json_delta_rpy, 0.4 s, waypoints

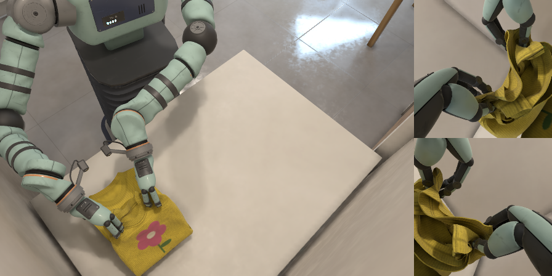R 642 -289 203, 38 13 -92, 82 42 40, 0, tips 14 35 103, 20 48 106, 4 44 104. L 619 -179 197, 40 1 -91, -90 16 -40, 2, tips 14 -33 104, 25 -46 104, 4 -49 105. Base. Camera 900 -225 996, -40 28 -87, 51 86 4

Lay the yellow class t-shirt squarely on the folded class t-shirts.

{"right": {"position": {"x": -86.8, "y": -20.9, "z": -77.0}, "rotation": {"roll": -1.5, "pitch": 6.9, "yaw": 0.0}, "thumb": {"thumb_x": 2.0, "thumb_y": 25.9, "thumb_z": -14.0}, "index": {"index_x": -3.9, "index_y": -21.5, "index_z": -10.4}, "middle": {"middle_x": -0.1, "middle_y": -7.7, "middle_z": -4.5}}, "left": {"position": {"x": -82.3, "y": -19.4, "z": -74.3}, "rotation": {"roll": -1.4, "pitch": 6.9, "yaw": -0.4}, "grip": 0.00, "thumb": {"thumb_x": 2.7, "thumb_y": -27.5, "thumb_z": -14.3}, "index": {"index_x": -8.4, "index_y": 14.7, "index_z": -7.8}, "middle": {"middle_x": 0.1, "middle_y": 10.4, "middle_z": -5.0}}, "base": {"forward": -0.1, "left": 0.0, "turn_left": 0.0}}
